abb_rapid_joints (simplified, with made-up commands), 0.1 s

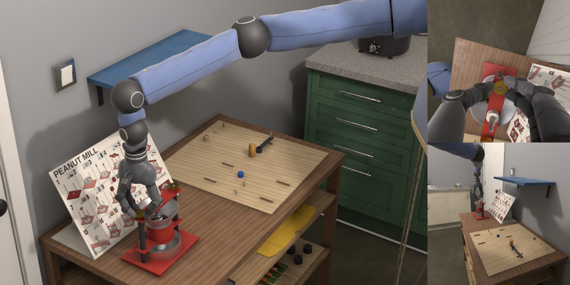R joints 79 9 -88 54 -83 -9 157, 942 -8 1006, 0 0 -100, 92 -39 0, 18, tips 0 -20 177, 15 19 178, -15 22 179. Torso joints 920. Base. Camera 715 1521 2129, 1 -86 -51, -100 0 -1
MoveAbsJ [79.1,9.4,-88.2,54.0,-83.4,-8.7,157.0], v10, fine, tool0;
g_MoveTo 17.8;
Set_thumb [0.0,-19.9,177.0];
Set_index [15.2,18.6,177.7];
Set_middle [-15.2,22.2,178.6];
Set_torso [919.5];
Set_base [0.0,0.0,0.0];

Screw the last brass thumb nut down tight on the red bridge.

MoveAbsJ [79.9,9.6,-89.9,54.6,-82.7,-7.1,156.2], v80, fine, tool0;
g_MoveTo 4.2;
Set_thumb [0.0,-18.9,177.0];
Set_index [15.2,17.6,177.7];
Set_middle [-15.2,21.2,178.6];
